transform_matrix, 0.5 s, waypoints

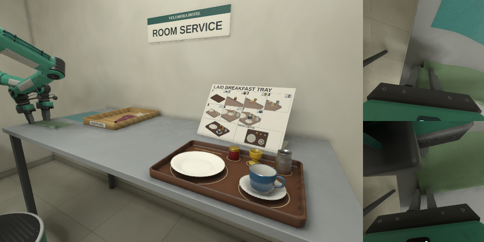R 406 153 14, 16 -1 -99, 14 -99 4, 15. L 501 169 14, -7 -5 -100, 15 -99 4, 29. Base. Camera -119 -1288 335, 83 49 -25, 51 -86 0
right matrix: 0.978 0.137 0.159 0.406 0.141 -0.990 -0.013 0.153 0.155 0.035 -0.987 0.014; gripper: 0.015
left matrix: 0.986 0.151 -0.069 0.501 0.147 -0.988 -0.052 0.169 -0.076 0.041 -0.996 0.014; gripper: 0.029
base: 0.000 0.000 0.000

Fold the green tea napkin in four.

right matrix: 0.978 0.136 0.159 0.408 0.141 -0.990 -0.015 0.145 0.155 0.037 -0.987 0.012; gripper: 0.007
left matrix: 0.987 0.144 -0.068 0.502 0.139 -0.988 -0.068 0.159 -0.077 0.058 -0.995 0.011; gripper: 0.009
base: 0.000 0.000 -0.001
